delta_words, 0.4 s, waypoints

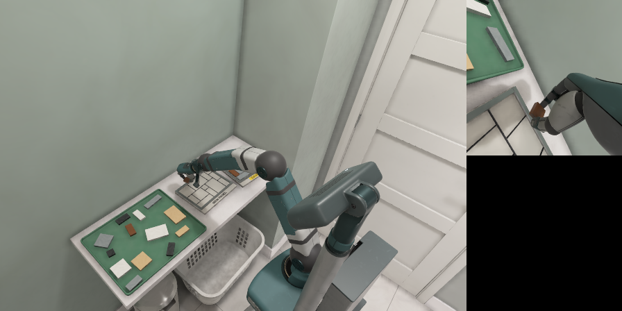R -148 1038 1014, 6 96 28, -90 -7 43, 12, tips 15 28 125, 15 67 125, 7 44 67. Base. Camera 1109, 4 65 76, 100 -7 0

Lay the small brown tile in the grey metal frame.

R right 67 down 7 away 79 tipaway 1 cw 10 tipleft 2 close 12t500504499i501494499m500500500 B500500500
